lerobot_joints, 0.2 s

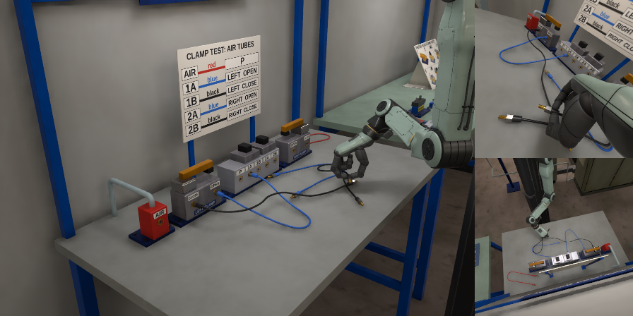R joints 79 -9 105 37 -91 -67, 263 -270 46, 0 16 -99, 99 -12 -2, 0, tips 21 41 128, 25 67 130, 8 53 77, -13 50 69. Torso joints 829. Base. Camera 509 1103 689, 9 -92 -38, -100 -8 -2
{"j1.pos": 79.4, "j2.pos": -9.1, "j3.pos": 104.8, "j4.pos": 36.8, "j5.pos": -91.4, "j6.pos": -67.2, "grip.pos": 0, "thumb_x.pos": 21.1, "thumb_y.pos": 40.8, "thumb_z.pos": 128.0, "index_x.pos": 24.8, "index_y.pos": 66.7, "index_z.pos": 130.1, "middle_x.pos": 8.2, "middle_y.pos": 53.1, "middle_z.pos": 76.8, "ring_x.pos": -13.4, "ring_y.pos": 50.4, "ring_z.pos": 68.6, "t1.pos": 828.8, "forward.pos": 0.0, "left.pos": 0.0, "turn_left.pos": 0.0}

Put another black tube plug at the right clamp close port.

{"j1.pos": 81.5, "j2.pos": -9.2, "j3.pos": 105.9, "j4.pos": 35.4, "j5.pos": -87.8, "j6.pos": -61.5, "grip.pos": 0, "thumb_x.pos": 24.3, "thumb_y.pos": 56.4, "thumb_z.pos": 120.6, "index_x.pos": 27.8, "index_y.pos": 52.8, "index_z.pos": 122.1, "middle_x.pos": 8.2, "middle_y.pos": 53.2, "middle_z.pos": 76.7, "ring_x.pos": -13.4, "ring_y.pos": 51.3, "ring_z.pos": 66.9, "t1.pos": 828.8, "forward.pos": -0.1, "left.pos": 0.0, "turn_left.pos": 0.0}
